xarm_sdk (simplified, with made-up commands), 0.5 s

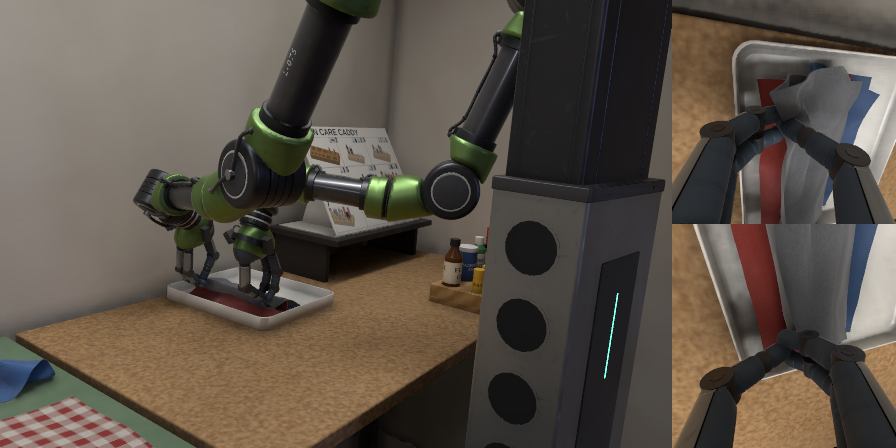R 470 40 855, 3 -25 -97, 13 -96 25, 0, tips 0 -3 141, 12 3 143, -12 6 145. L 642 72 854, 14 -24 -96, 14 -96 26, 0, tips 0 5 142, 12 -6 145, -12 -7 145. Base. Camera -419 752 1226, 69 -70 -19, -71 -71 6
right.set_servo_cartesian([469.6, 40.1, 855.4, 165.3, 0.3, 7.6])
right.set_gripper_position(0)
right.move_thumb(0.0, -2.7, 141.3)
right.move_index(11.5, 2.8, 143.3)
right.move_middle(-11.5, 6.2, 144.8)
left.set_servo_cartesian([642.5, 71.9, 853.7, 164.8, -5.6, 9.7])
left.set_gripper_position(0)
left.move_thumb(0.0, 5.5, 142.4)
left.move_index(11.5, -6.4, 144.9)
left.move_middle(-11.5, -6.7, 144.7)
base.move(0.0, 0.0, 0.0)

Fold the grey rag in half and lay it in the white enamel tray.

right.set_servo_cartesian([468.8, 45.2, 847.6, 165.3, 0.3, 7.6])
right.set_gripper_position(3)
right.move_thumb(0.0, 8.6, 135.2)
right.move_index(11.5, -4.4, 139.9)
right.move_middle(-11.5, -6.5, 138.9)
left.set_servo_cartesian([642.3, 78.3, 845.9, 163.9, -5.4, 9.7])
left.move_thumb(0.0, -8.4, 135.3)
left.move_index(11.5, 5.3, 139.5)
left.move_middle(-11.5, 5.2, 139.2)
